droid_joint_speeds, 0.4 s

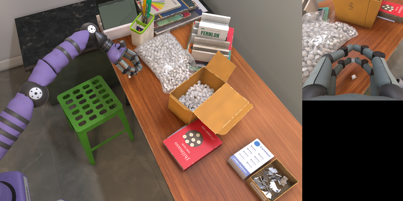R joints 46 75 -48 18 -7 79 170, 343 -695 78, -57 -58 -58, -71 70 0, 0, tips 18 -5 146, 18 8 146, -18 11 147, -18 -10 147. Torso joints 316. Camera -347 -473 917, 51 -21 -83, -40 -92 -1

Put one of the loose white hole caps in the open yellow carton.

[-0.05, 0.05, -0.36, 0.06, 0.36, -0.05, -0.04, 1.00, 0.000, 0.000, 0.000, 0.000, 0.000, 0.000, 0.000, 0.000, 0.000, 0.000, 0.000, 0.000, 0.057]
